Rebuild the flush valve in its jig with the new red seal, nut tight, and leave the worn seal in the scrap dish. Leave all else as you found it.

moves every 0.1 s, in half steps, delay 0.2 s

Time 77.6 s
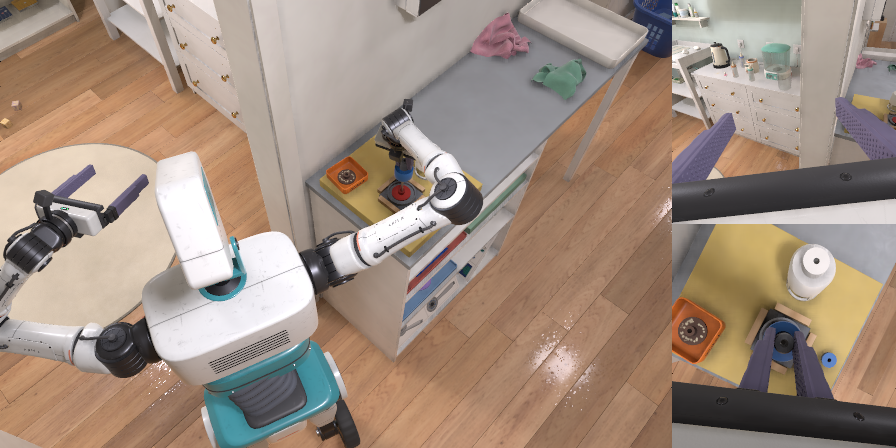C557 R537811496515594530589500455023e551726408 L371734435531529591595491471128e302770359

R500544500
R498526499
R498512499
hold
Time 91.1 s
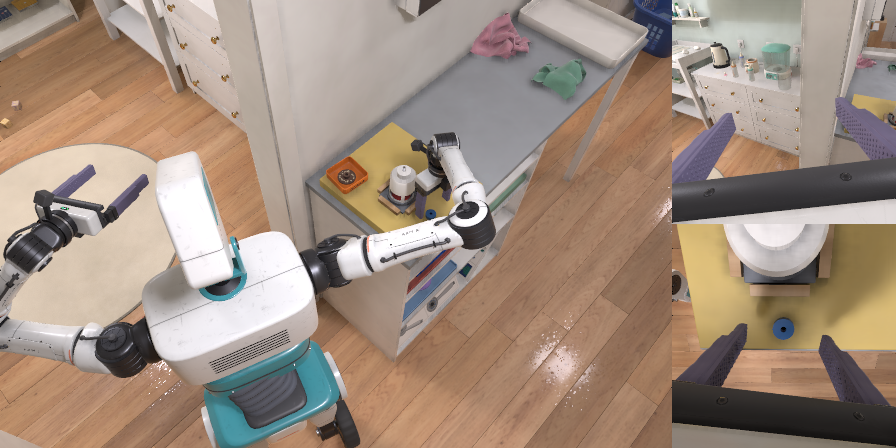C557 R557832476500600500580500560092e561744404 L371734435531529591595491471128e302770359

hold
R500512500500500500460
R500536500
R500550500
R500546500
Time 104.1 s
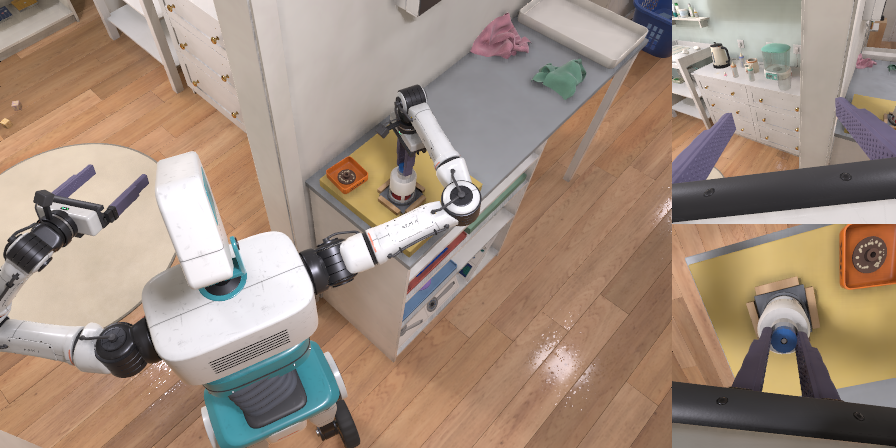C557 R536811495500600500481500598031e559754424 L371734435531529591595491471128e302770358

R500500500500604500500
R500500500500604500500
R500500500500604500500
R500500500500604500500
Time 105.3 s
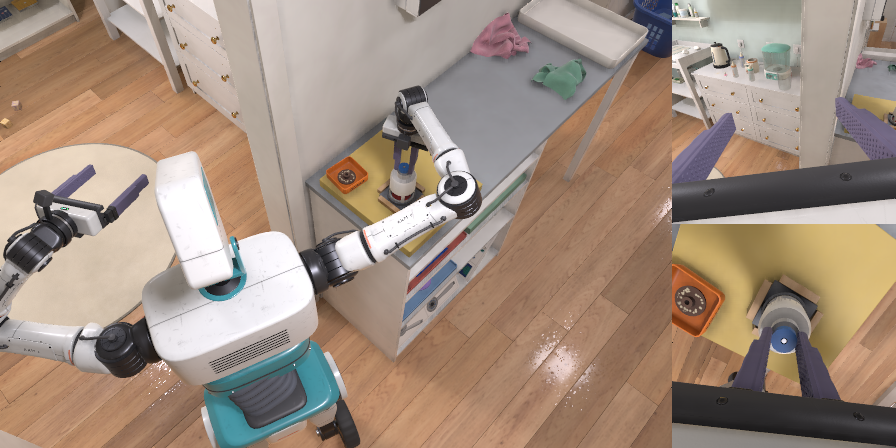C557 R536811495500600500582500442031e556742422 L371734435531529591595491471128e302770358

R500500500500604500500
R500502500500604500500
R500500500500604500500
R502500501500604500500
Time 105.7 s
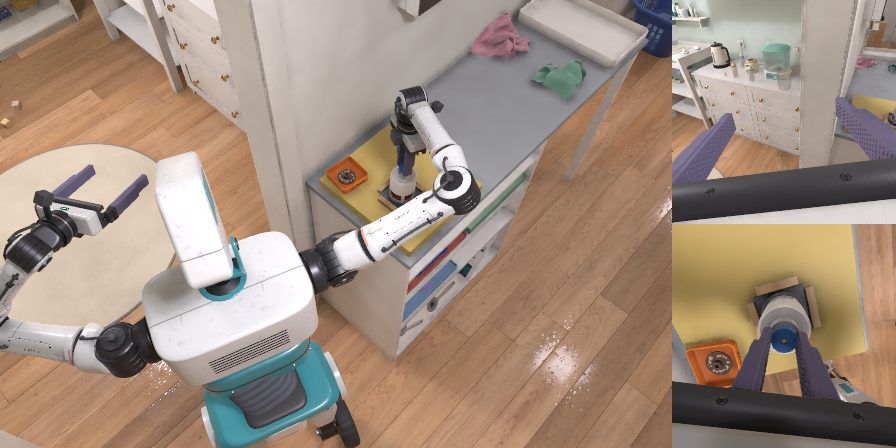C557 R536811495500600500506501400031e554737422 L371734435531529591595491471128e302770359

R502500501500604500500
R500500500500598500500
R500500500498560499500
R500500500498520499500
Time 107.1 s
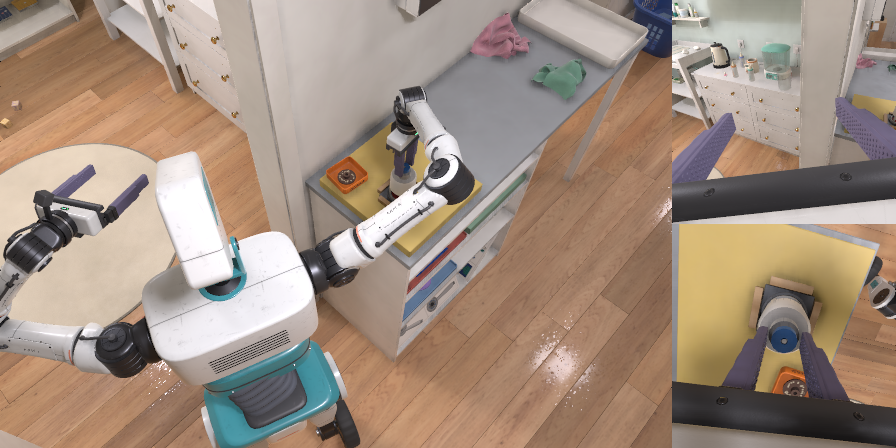C557 R536811495500600500441500420042e550731422 L371734435531529591595491471128e302770359

R500500500500396500500
R500500500500396500500
R500500500500396500500
R500500500500396500500
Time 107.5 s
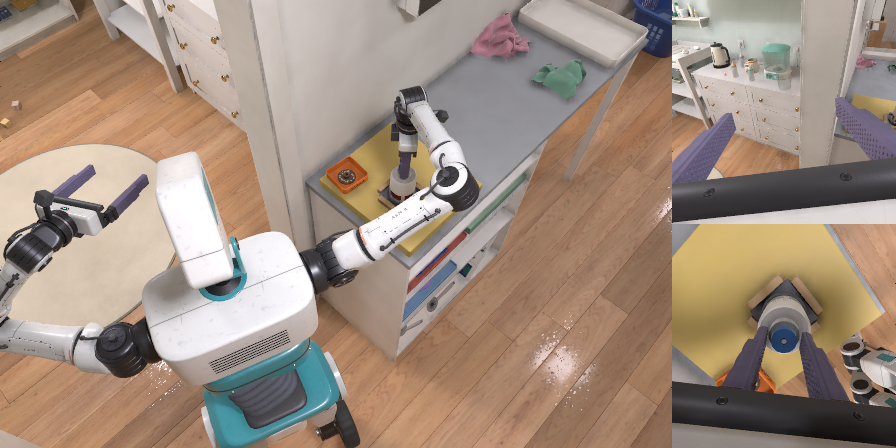C557 R536811495500600500512500401042e554737422 L371734435531529591595491470128e302770359

R500502500500396500500
R500502500500396500500
R500500500500396500500
R501500498500396500500
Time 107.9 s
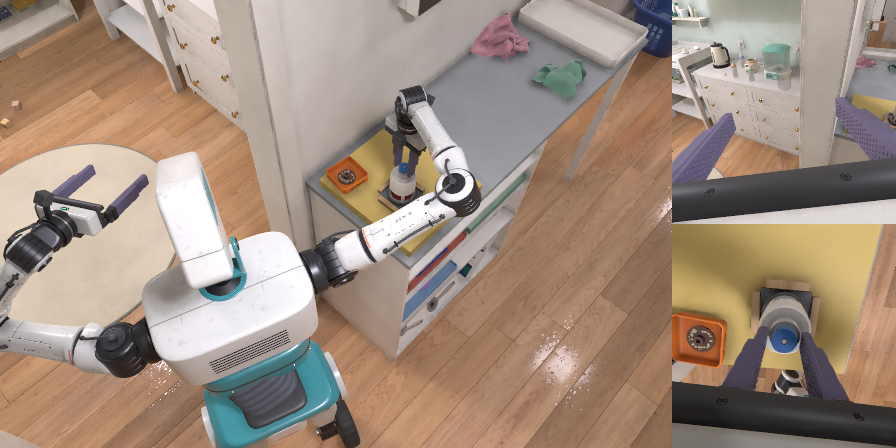C557 R536811495499600500580500439042e557743422 L371734435531529591595491470128e302770359

R500500500500396500500
R500500500500396500500
R500500500500396500500
R500500500500396500500
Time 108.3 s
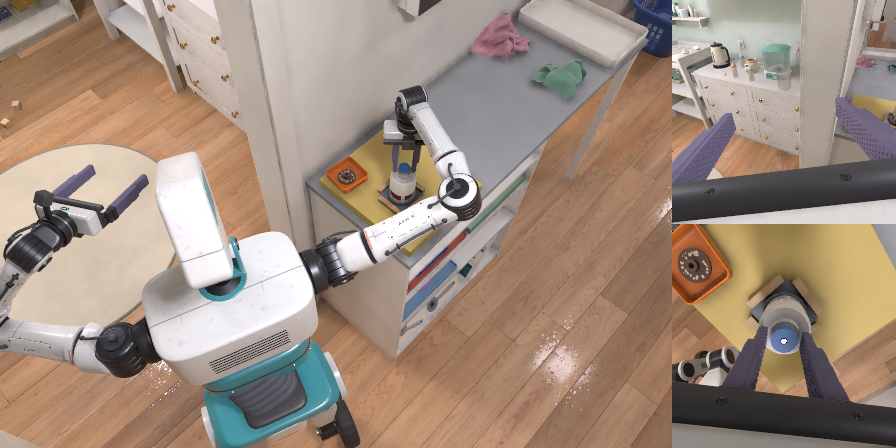C557 R536811495500600500599500514042e558748423 L371734435531529591595491470128e302770359

R500500500500396500500
R500500500500396500500
R500502500500396500500
R500502500500396500500
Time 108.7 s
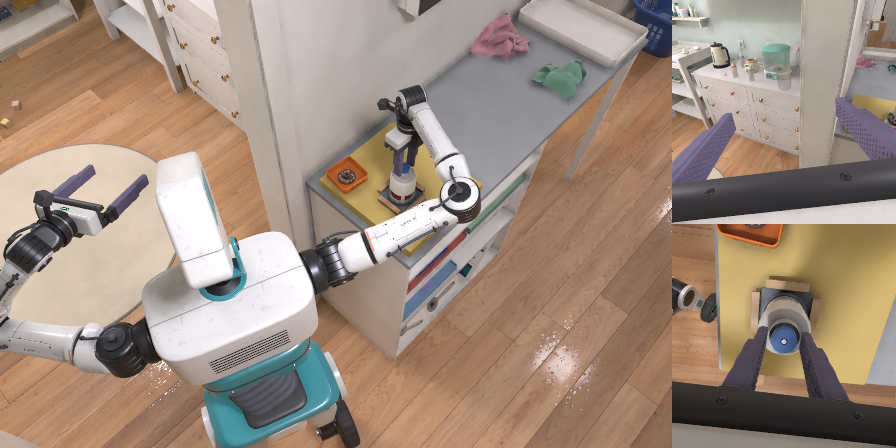C557 R536811495500600500559500581042e559751424 L371734435531529591595491470128e302770359

R501500498500396500500
R500498500500396500500
R500500500500396500500
R500500500500396500500
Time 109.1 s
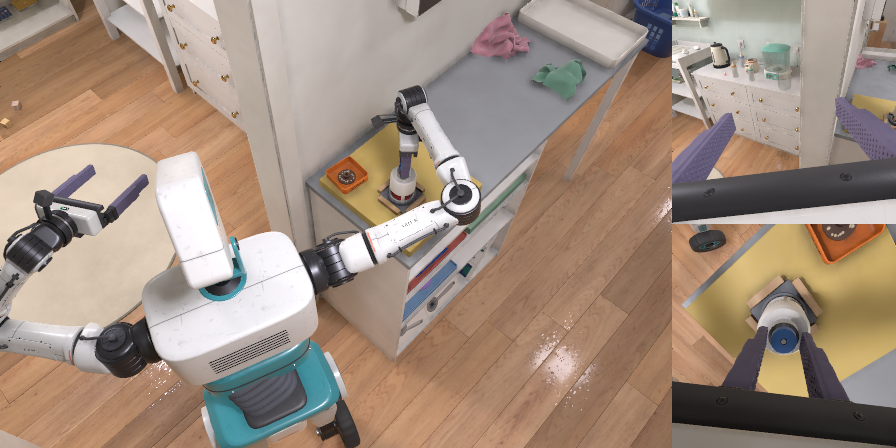C557 R536811495500600500484500599042e559753424 L371734435531529591595491470128e302770359

R500500500500396500500
R500500500500396500500
R500500500500404500500
R500500500501440498500
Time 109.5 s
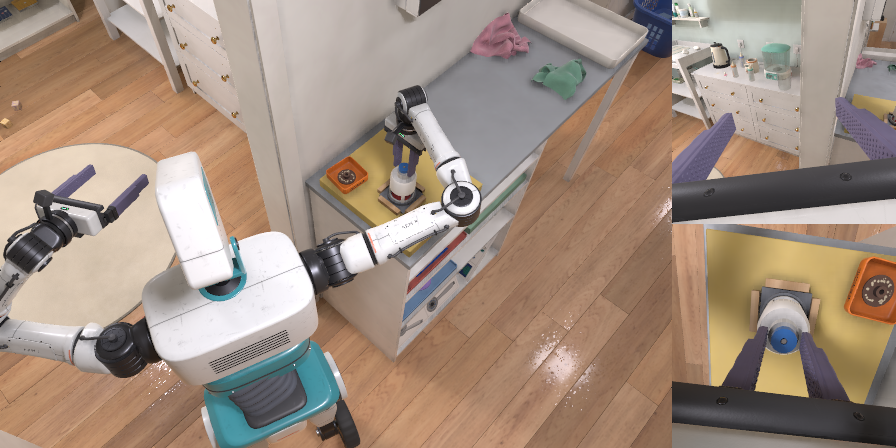C557 R536811495500600500418500557042e560755424 L371734435531529591595491471128e302770359

hold
R500500500500498500500
hold
R500500500500500500460
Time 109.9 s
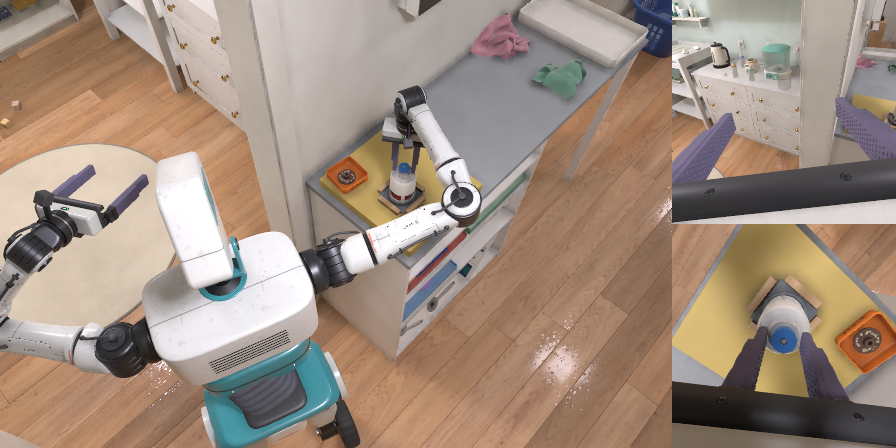C557 R536811495500600500403500524042e560755424 L371734435531529591595491471128e302770359

R500500500500500500460
R500500500500500500460
hold
R500500500500500500490
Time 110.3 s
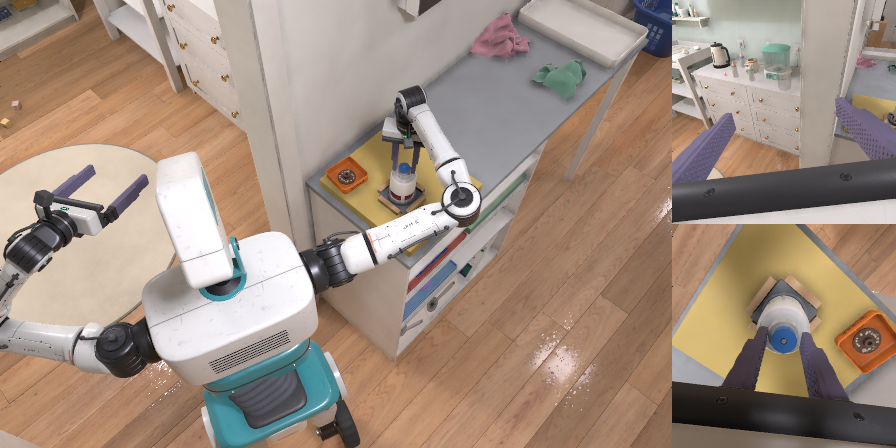C557 R536811495500600500403500524031e560755424 L371734435531529591595491471128e302770359

R500500500500500500490
R500500500500508500490
R500500500500544500500
R500500500500584500500
R500500500500600500500e500500500
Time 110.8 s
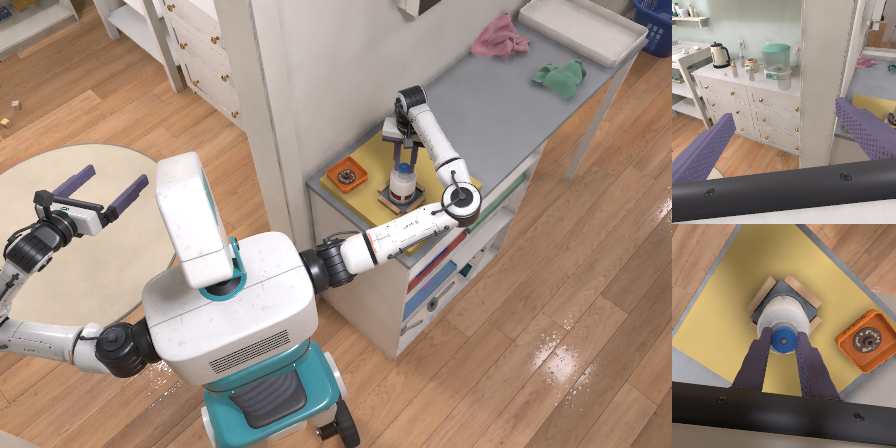C557 R536811495500600500408500538031e560755424 L371734435531529591595491471128e302770359

R500500500500604500500
R500500500500604500500
R500500500500604500500
R500500500500604500500
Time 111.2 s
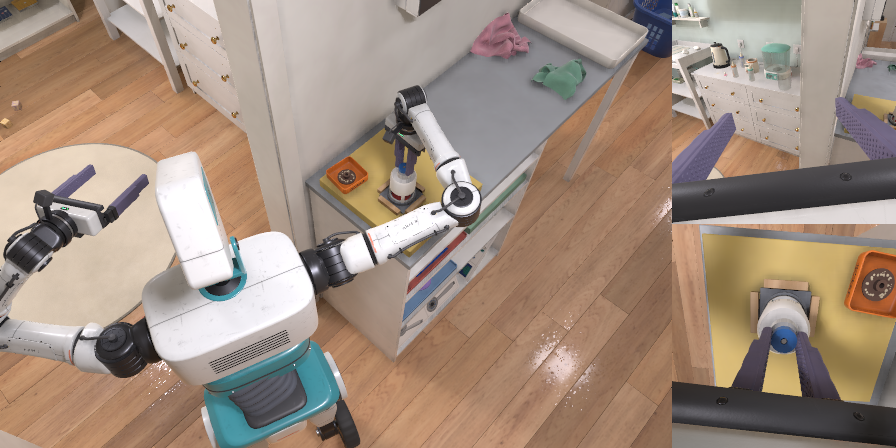C557 R536811495500600500461500592031e559754424 L371734435531529591595491471128e302770359

R500500500500604500500
R500500500500604500500
R500500500500604500500
R500500500500604500500
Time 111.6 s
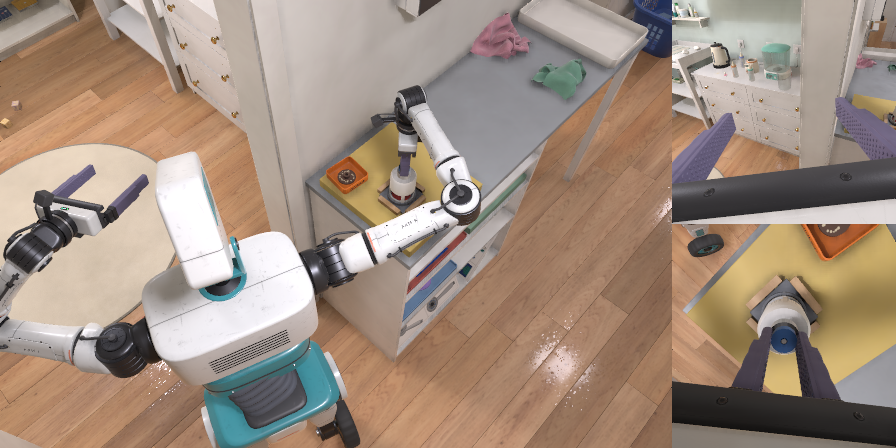C557 R536811495500600500529500596031e559752424 L371734435531529591595491471128e302770359

R500500500500604500500
R500500500500604500500
R500500500500604500500
R500500500500604500500
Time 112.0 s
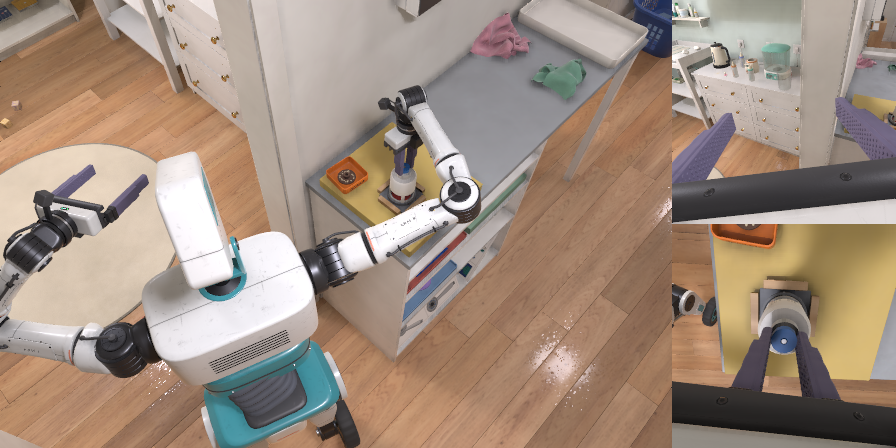C557 R536811495500600500588500547031e558748423 L371734435531529591595491471128e302770359

R500500500500604500500e497488497
R500500500500606500500
R500500500500604500500
R500500500500604500500
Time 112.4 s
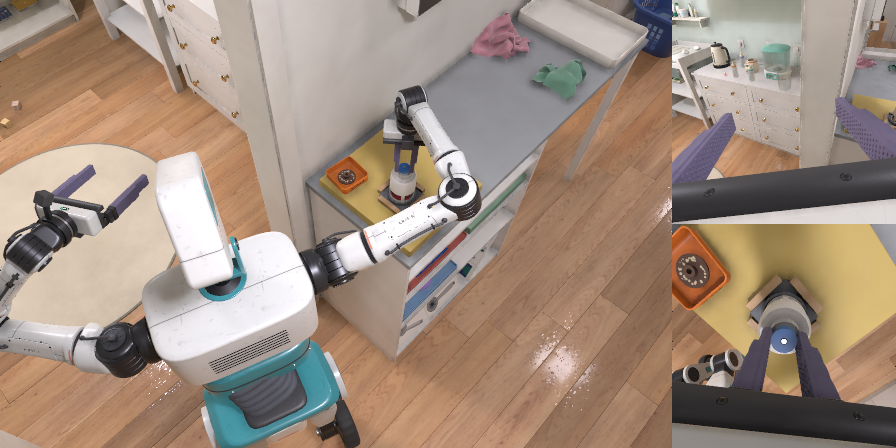C557 R536811495500600500595500470031e557745423 L371734435531529591595491471128e302770359

R500500500500604500500
R500500500500604500500
R500500500500604500500
R500500500500604500500
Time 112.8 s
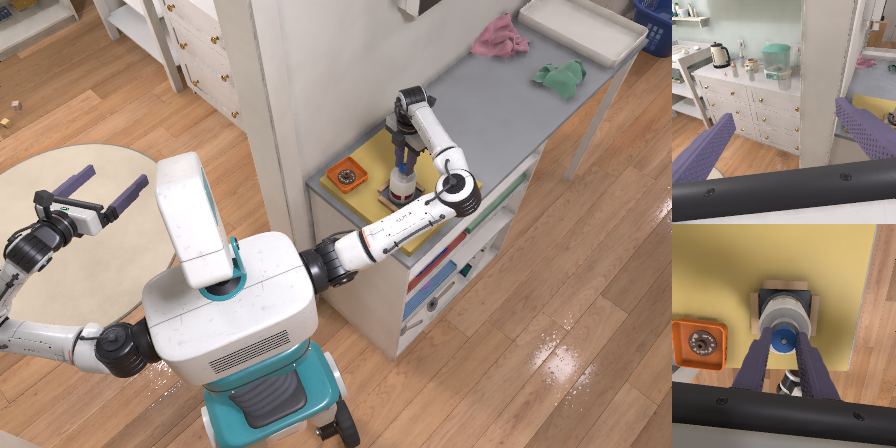C557 R536811495500600500545500411031e555739422 L371734435531529591595491471128e302770359

R502500501500604500500
R502500501500604500500
R500500500500598500500
R500500500500560500500
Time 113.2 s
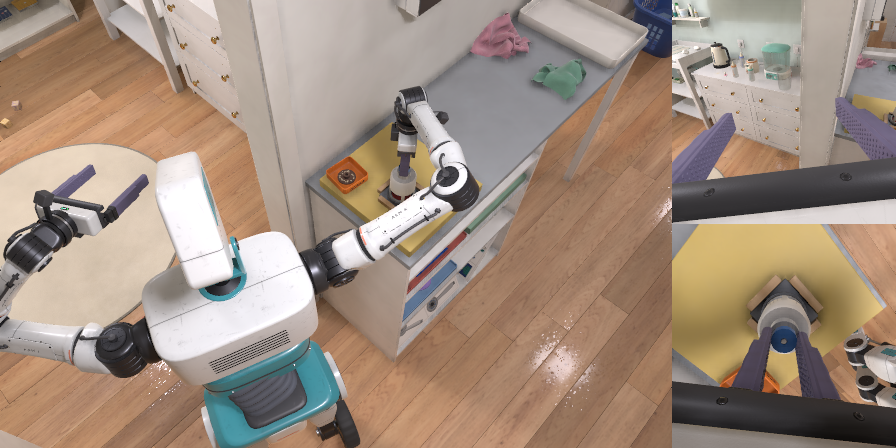C557 R536811495500600500468500405031e552733422 L371734435531529591595491471128e302770359

R500500500500520500500
hold
hold
R500500500500500500511
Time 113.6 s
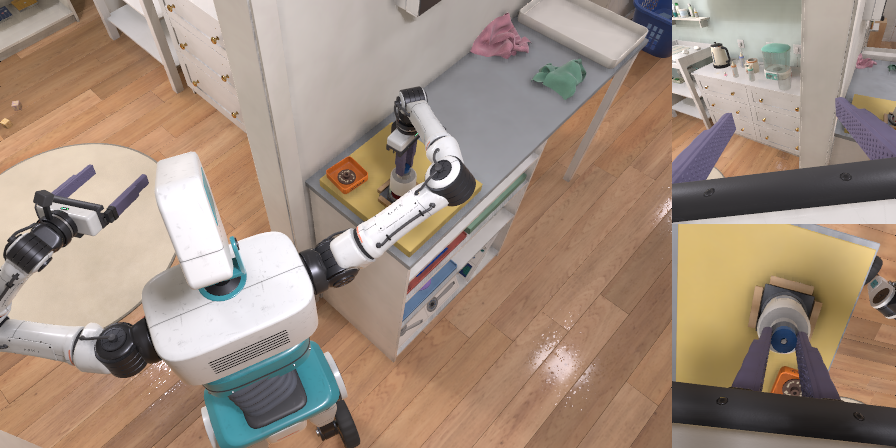C557 R536811495500600500436500423031e550730422 L371734435531529591595491471128e302770359

hold
hold
hold
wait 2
R500500500500492500500
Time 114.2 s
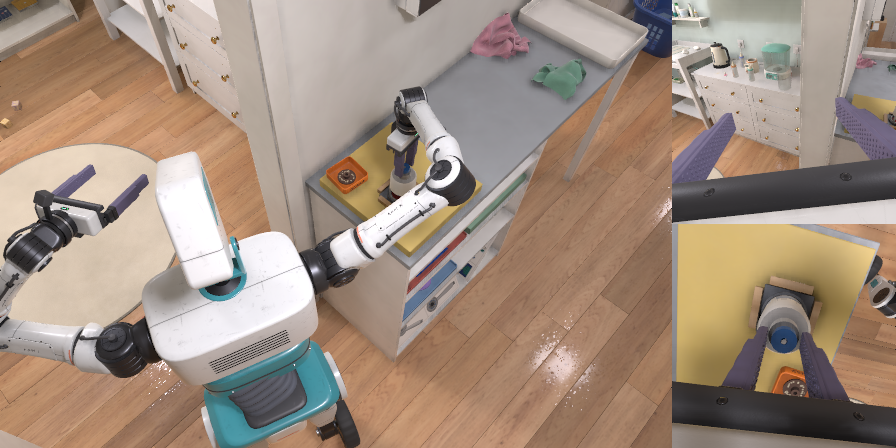C557 R536811495500600500436500423042e550730422 L371734435531529591595491471128e302770359

R500500500500456500500e513520500
R500500500500416500500
R502500501501400498500
R502500501501396498500
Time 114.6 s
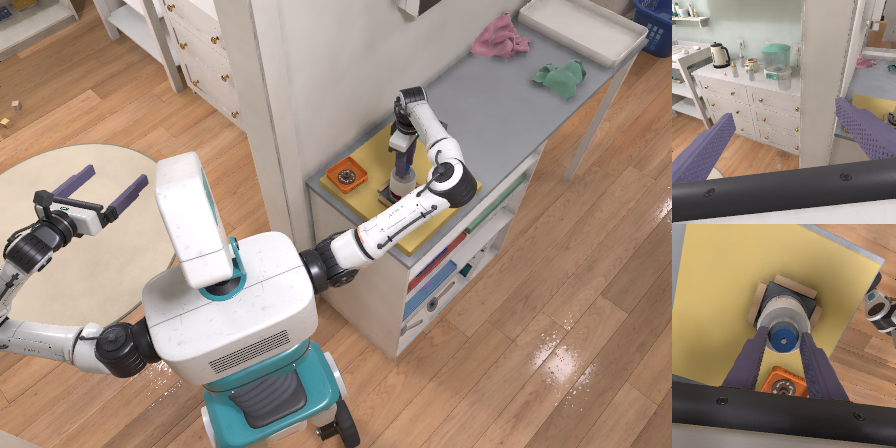C557 R536811495499600500464500407042e552734422 L371734435531529591595491470128e302770359

R500500500500396500500
R500502500500396500500
R500502500500396500500
R498500499500396500500
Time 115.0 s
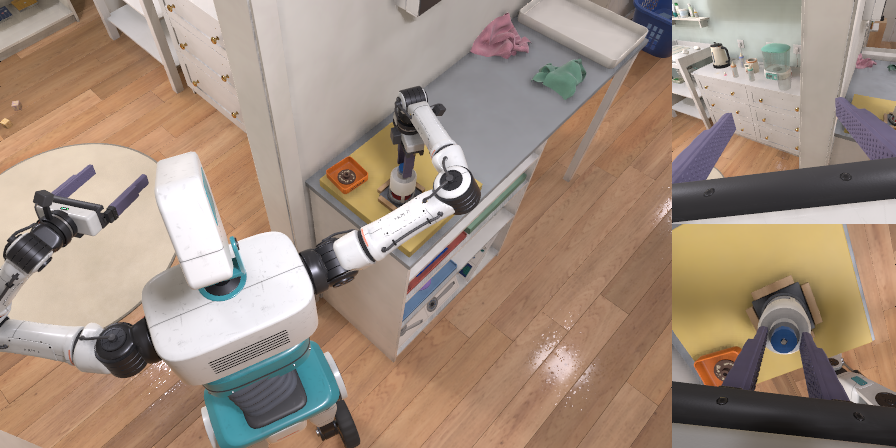C557 R536811495500600500541500409042e555740422 L371734435531529591595491470128e302770359

R500498500500396500500
R500500500500396500500
R500502500501396498500
R500500500500396500500
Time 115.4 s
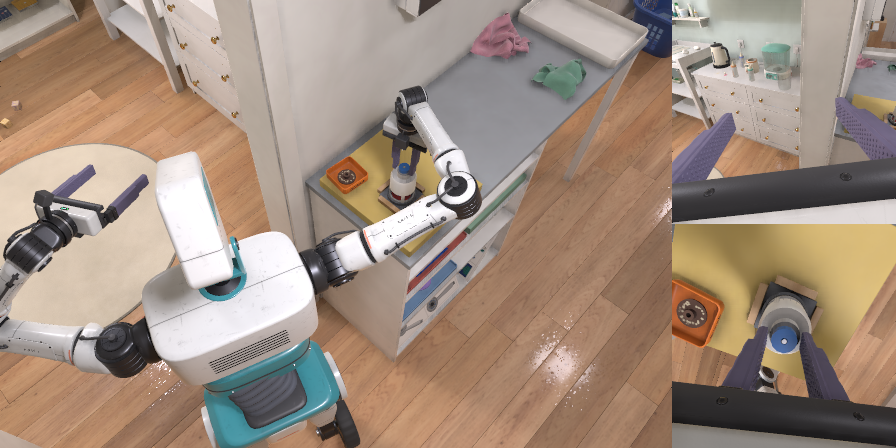C557 R536811495499600500594501466042e557745422 L371734435531529591595491470128e302770359

R500500500500396500500
R500500500500396500500
R501500498500396500500
R500500500500396500500
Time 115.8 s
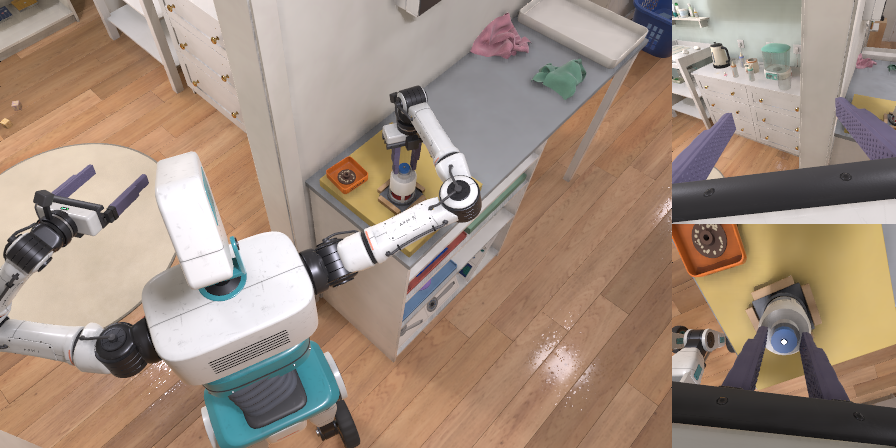C557 R536811495500600500586500552042e558749423 L371734435531529591595491471128e302770359

R500500500500396500500
R500500500500396500500
R500502500500396500500
R500500500500396500500
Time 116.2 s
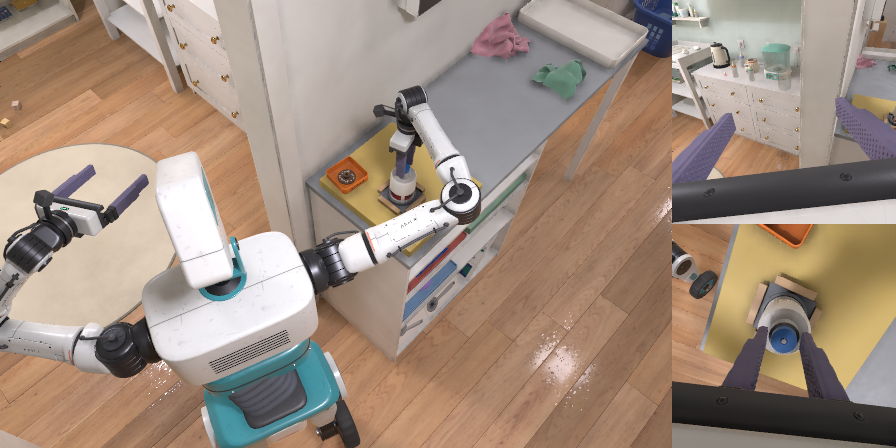C557 R536811495500600500533500595042e559752423 L371734435531529591595491470128e302770359

R500500500500396500500
R500500500500396500500
R500500500501396498500
R500500500501396498500
